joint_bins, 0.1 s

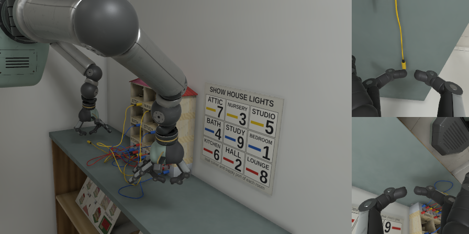R joints 94 94 -123 124 -50 -12 -18, 356 -403 131, 20 17 -97, -65 76 0, 12, tips 0 -16 129, 23 103 129, 0 14 131, -23 103 129. L joints 84 46 -122 104 -66 -23 145, 446 335 60, 5 25 -97, -100 7 -4, 12, tips 0 16 129, 23 -102 129, 0 -14 131, -23 -102 129. Torso joints 875. Base. Camera -169 -1054 542, 62 74 -25, 77 -63 4

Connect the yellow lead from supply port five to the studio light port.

128 128 128 128 128 128 128 24 128 128 128 128 128 128 128 128 128 128 128 128 126 125 129 119 128 132 130 25 128 128 128 128 128 128 128 128 128 128 128 128 128 128 128 128
